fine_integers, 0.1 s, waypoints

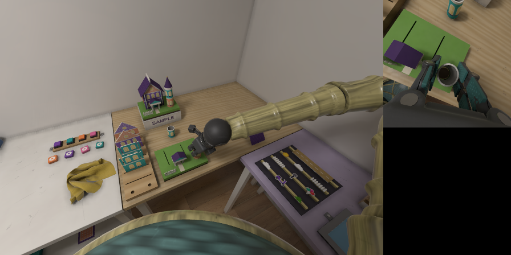R 533 16 89, 38 28 -88, 64 -76 3, 37. Base. Head 5 45. Camera 131 6 621, 71 6 -70, 8 -100 0
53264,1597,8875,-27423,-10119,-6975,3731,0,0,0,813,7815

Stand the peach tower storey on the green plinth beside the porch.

53225,1649,8205,-27424,-10116,-6970,2867,26,0,-5,765,7809
